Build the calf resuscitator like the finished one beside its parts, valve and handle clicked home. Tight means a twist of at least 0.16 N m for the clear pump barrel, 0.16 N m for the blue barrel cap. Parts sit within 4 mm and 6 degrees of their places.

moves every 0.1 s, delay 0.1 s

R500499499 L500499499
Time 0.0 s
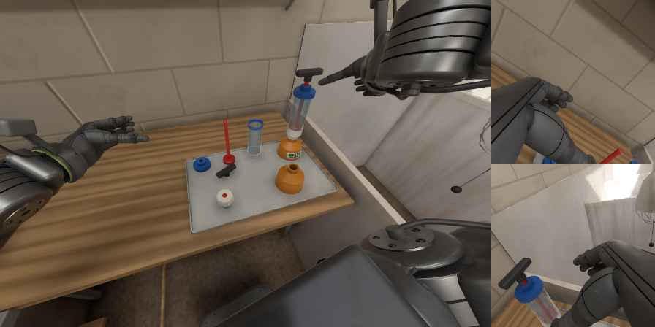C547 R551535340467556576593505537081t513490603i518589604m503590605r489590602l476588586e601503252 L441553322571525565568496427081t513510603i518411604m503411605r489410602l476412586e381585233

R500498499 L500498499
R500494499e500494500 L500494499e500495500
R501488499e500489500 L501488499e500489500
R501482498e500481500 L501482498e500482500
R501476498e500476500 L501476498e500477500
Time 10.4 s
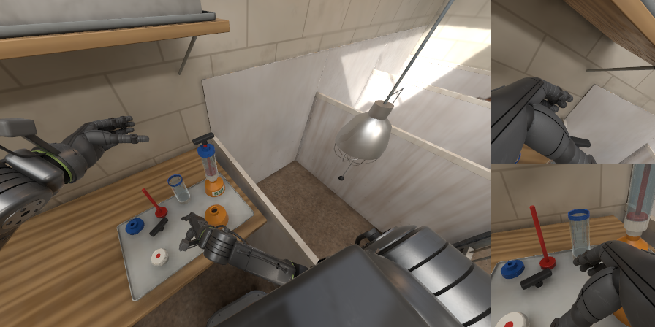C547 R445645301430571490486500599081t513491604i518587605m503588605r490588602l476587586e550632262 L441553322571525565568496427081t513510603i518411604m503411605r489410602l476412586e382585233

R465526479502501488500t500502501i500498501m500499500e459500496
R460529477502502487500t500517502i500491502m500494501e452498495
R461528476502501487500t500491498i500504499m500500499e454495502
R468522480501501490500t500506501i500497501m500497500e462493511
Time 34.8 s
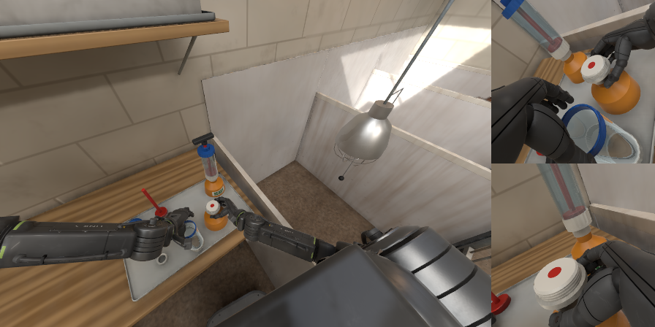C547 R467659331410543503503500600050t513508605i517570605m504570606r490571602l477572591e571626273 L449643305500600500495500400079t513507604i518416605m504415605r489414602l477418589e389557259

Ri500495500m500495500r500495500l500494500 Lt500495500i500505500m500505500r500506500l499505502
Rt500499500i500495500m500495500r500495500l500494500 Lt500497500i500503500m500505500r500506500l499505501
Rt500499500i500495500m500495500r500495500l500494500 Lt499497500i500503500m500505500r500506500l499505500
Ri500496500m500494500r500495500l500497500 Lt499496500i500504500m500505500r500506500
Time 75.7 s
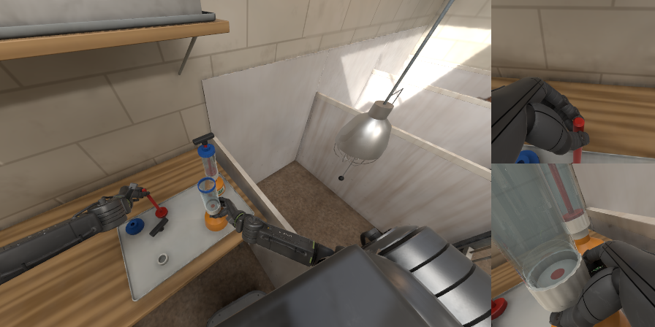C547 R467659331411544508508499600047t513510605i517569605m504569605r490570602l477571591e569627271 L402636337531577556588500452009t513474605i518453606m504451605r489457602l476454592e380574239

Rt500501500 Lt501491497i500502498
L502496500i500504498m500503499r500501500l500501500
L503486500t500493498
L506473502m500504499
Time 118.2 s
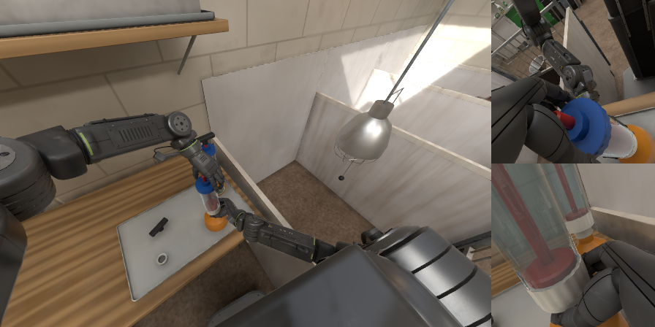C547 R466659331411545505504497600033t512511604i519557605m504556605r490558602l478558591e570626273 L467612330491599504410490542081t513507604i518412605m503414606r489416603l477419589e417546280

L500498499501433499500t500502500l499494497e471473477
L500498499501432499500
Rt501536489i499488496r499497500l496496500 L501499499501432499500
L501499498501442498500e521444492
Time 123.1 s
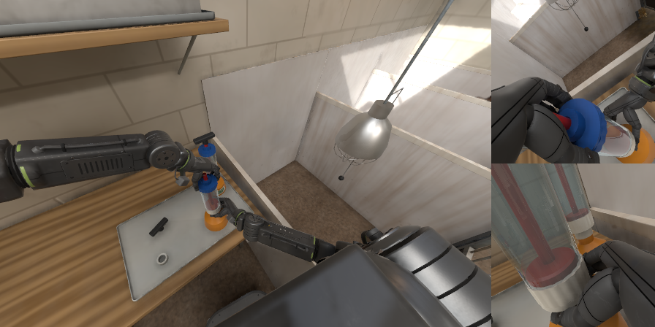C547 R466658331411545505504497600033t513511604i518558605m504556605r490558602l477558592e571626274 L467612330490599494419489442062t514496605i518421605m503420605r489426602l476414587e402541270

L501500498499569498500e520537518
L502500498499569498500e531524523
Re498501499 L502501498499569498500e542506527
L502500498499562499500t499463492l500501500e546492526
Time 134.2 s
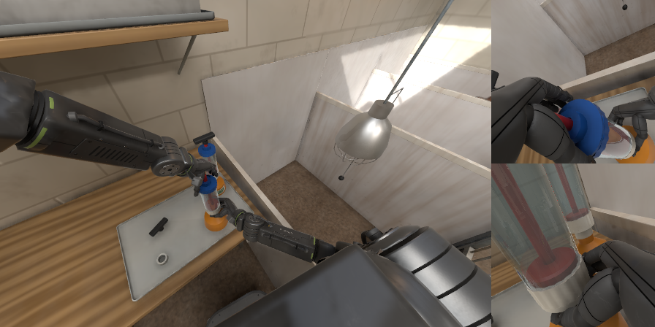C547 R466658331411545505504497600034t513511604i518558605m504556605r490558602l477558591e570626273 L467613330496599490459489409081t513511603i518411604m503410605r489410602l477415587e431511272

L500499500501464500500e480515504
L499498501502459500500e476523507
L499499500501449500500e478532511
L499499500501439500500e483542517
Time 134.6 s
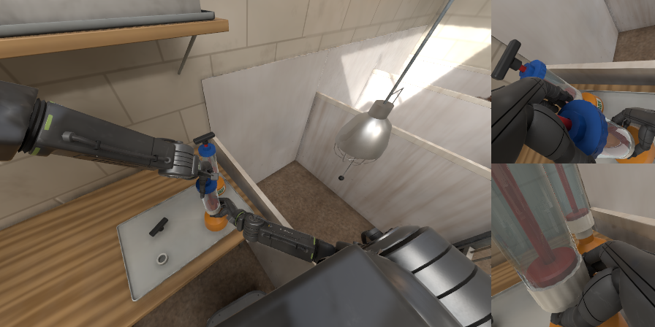C547 R466658331411545505504497600034t512511604i518558605m504556605r490558602l477558591e571626273 L467613330500599490504490401081t513511603i518411604m503410605r489410602l477415587e425518274

L499499499501433500500e498540520
L498499498500431500500
L499500497500430500500e523530520
L500500497500433501500e534516516
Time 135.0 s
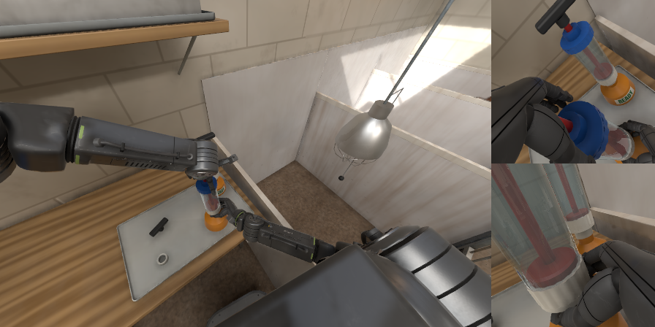C547 R467659331411545505504497600034t513511604i518558605m504556605r490558602l477558591e570626273 L467613331507600493566490425081t513511603i518411604m503410605r489410602l477415587e424527278

L501500497499442501500e538504511
L501500497499456501500e537494506
L501499498500474500500
hold
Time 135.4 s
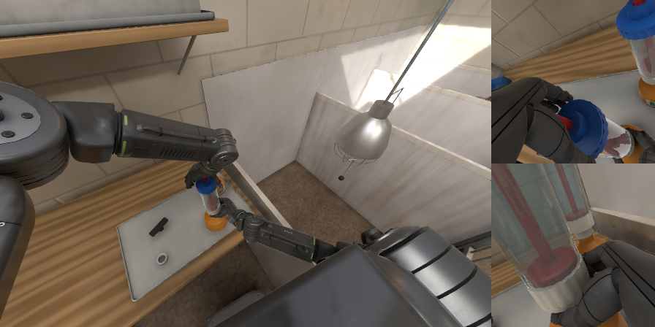C547 R466658331411545505504497600034t513511604i518558605m504556605r490558602l477558591e570626273 L467613330509600498597490479081t513511603i518411604m503410605r489410602l477415587e435530283

L499499499
hold
hold
hold
hold
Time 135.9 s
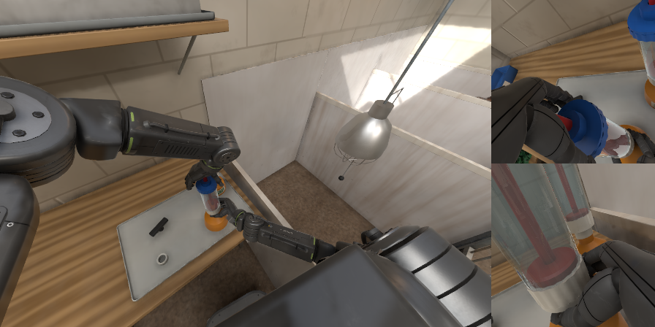C547 R466658331411545505504497600034t513511604i518558605m504556605r490558602l477558591e570626273 L467613330510600499598490484081t513511603i518411604m503410605r489410602l477415587e438529283

L500500499500501500500t500496501i500504501m500504500r500504500l500505502
L499500499500502500500t500495501i500505501m500505500r500505500
L499500498500503500500t500494501i500506501l500505502
L499499498500503500500t500493500i500505500m500504500r500504500l499506502
L499499499500503500500i500505500m500504500r500504500l499505501
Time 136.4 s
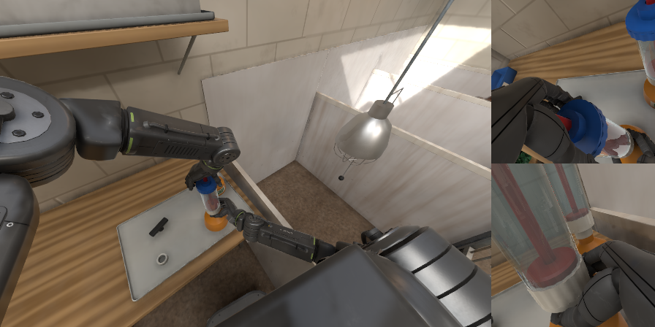C547 R466658331411545505504497600034t513511604i518558605m504556605r490558602l477558591e570626273 L467613330510600498598490483077t513505604i518417605m503415605r489415602l478423591e437529283

L500499499500503500500t500495500i500504500m500504500r500504500l499504500
L500500499500503500500t500494500i500504500m500505500r500504500l499500499e497504501
L500500499500503500500t500499500i500499500m500505500r500504500l499499499e496504501
L499500499500504500500m500505500r500504500l499498498e495503500
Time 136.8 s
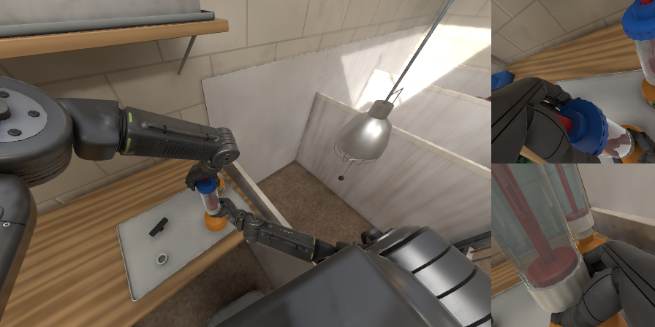C547 R466658331411545505504497600034t513511604i518558605m504556605r490558602l477558591e570626273 L467613330510600498597490479067t513500604i518421605m503420605r489420602l477432593e437529283

L500499499500507500500t499491501i500505501m500501500r500505500l500493498e494503500
L500499498500516500500t500475499i500513501m500504500e485504498
L500499498500526500500t501463495i500519500m501508500l500495499e476508497
L499500499500540500500t502461493i499521499m501511499
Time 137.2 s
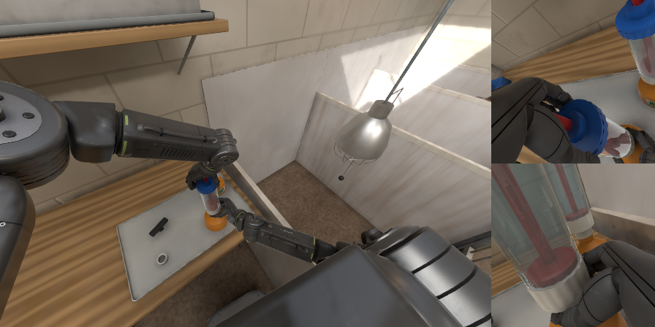C547 R466658331411545505504497600034t513511604i518558605m504556605r490558602l477558591e570626273 L467613330509600497595490471064t513498605i518421606m503421605r490426602l477426592e435530283

L499500499501550500500t502463493i499522499m501512499r500505500e469496489
L500500499501557499500i499523499
L501500499500560499500e457506485
L500500499500561500500r501505500e449519483
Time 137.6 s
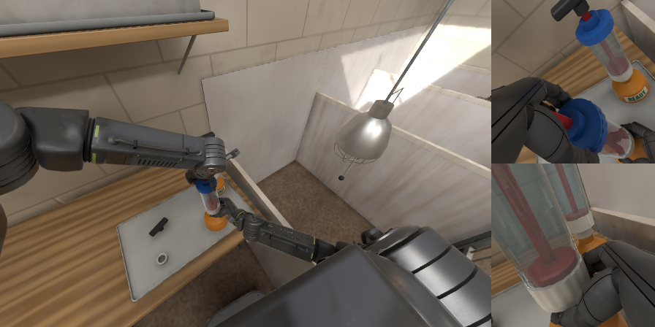C547 R466658331411545505504497600034t513511604i518558605m504556605r490558602l477558591e570626274 L467613330507600493569490428063t513496605i518421605m503421605r489427602l477424591e425530280

L499500499500561500500
L499500498501561500500
L500500498501562499500
L500500498501562499500
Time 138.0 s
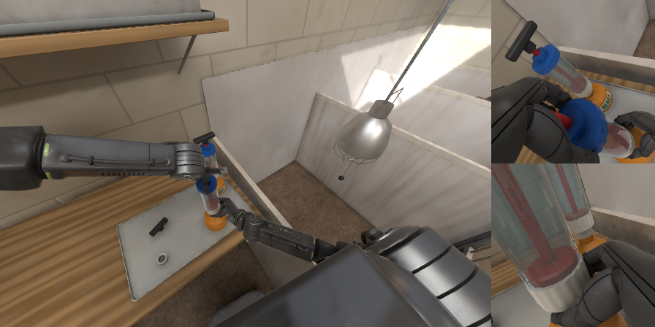C547 R467658331411545505504497600033t513511604i518558605m504556605r490558602l477558591e571626274 L467613330499599490497490401063t514496605i518421605m503421605r490427603l477424591e408536273

L500500500501560499500
L500500500501556499500
L500499501501550499500
L501499500501541499500
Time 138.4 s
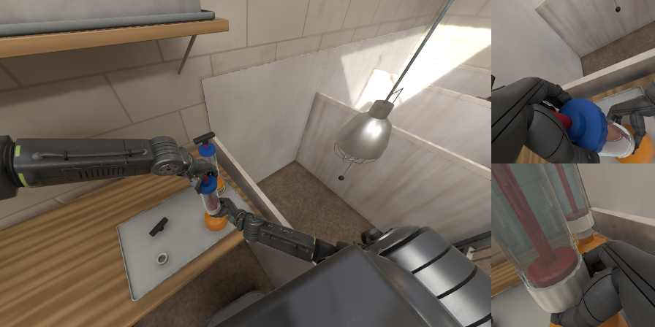C547 R467658331411545505504497600034t512511604i518558605m504556605r490558602l477558591e571626274 L467613330493599492441489420063t514496605i518421605m503421605r490427603l477424591e403538270

L501500499500533499500e496525502
L501500499500527499500
L500499499500525499500t500463492r500503499
L500500499501524499500
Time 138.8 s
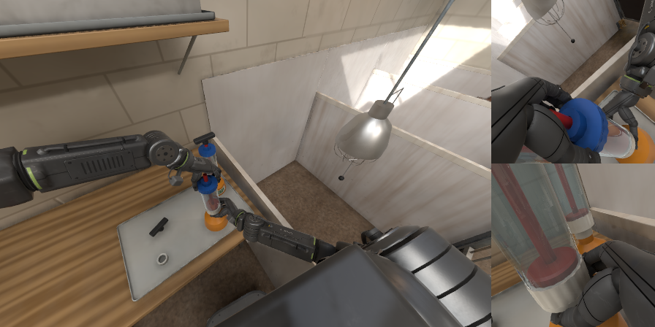C547 R467659331411545505505497600033t513511604i518558605m504556605r490558602l477558591e571626273 L467614330491599495414490451063t515496605i518421605m503421605r490428603l477424591e401547271

L500500499501524499500t498463492r500501500
L501500498501524500500
L501500498500525500500e510511508
L501500498500525500500t497464493r501503500
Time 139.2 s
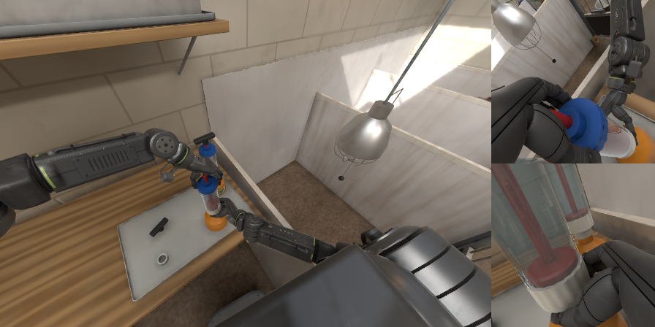C547 R467659331411545506505497600033t513511604i518558605m504556605r490558602l477558591e570626273 L467614330491600498404490476062t516496605i517420605m502421605r489427602l477424591e402553272

L501500499500525499500
L500500499500525499500t495464492e512507509
L500500498500525499500t492463492r501500500
L500500498500525500500t489464492m503511499r501499500
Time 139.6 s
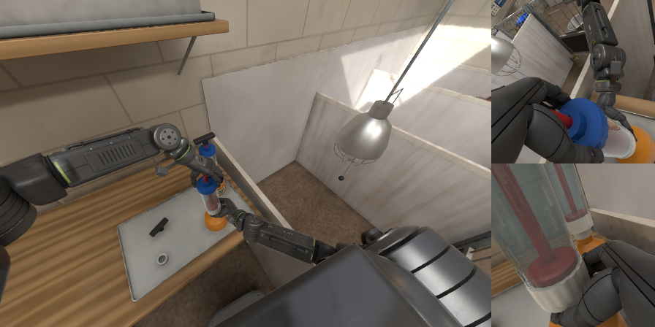C547 R467659331411545507506497600034t513511604i518558605m504556605r490558602l477558591e570626272 L467614330490600500400490503062t520496605i516421605m502422605r489428602l477424591e405556274

L500500498500524500500t487464492r501501500
Ri499487497r500495499 L500500498500518500500t485465492r501505500
hold
R500499499500500500500 L500499498500498500500t481465492i503523500m504512499r502504499
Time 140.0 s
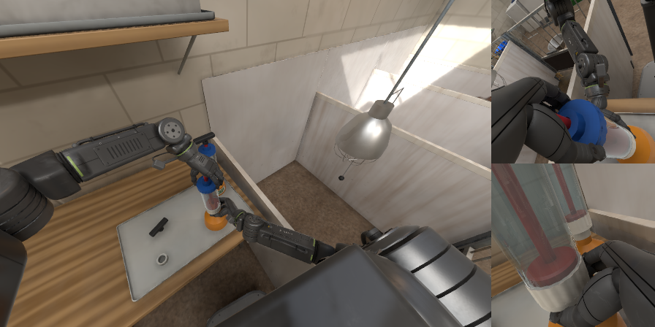C547 R467658331411546508507496600033t514511605i518558605m504556605r490558602l477557591e570626272 L467613330491600503404491526060t522494604i515421605m501422605r489427603l477424591e409557277

hold
Rt498535489i500486496
Lt483464491i503522499m503512499r502505500
hold
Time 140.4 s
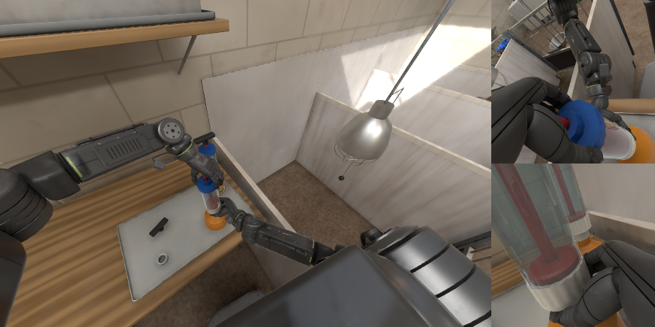C547 R467658332412546510509495600033t514511605i517558605m504556605r490558602l477557591e569627271 L467613330491600502403491522061t518495605i516422605m502421605r489426602l477424591e408557276

Rt497526494i501490498m501494498r500496499l494499500 Lt492473496i502516500m502509499r501504500
R501499498499498501500t499508499i500497499m500498499r500499500l499500500 L500500498500504500500t497493500i500504501m501503500r500502500
R501499498499499501500t500499500i500501500m500501500r500501500l500501500 L500500498500505500500t501501500i499499500m500499500r500499500l500499500
R500498498499501501500t500499500i500501500m500502500r500502500l500502500 L500500498500506500500t499501500i499499500l500498500
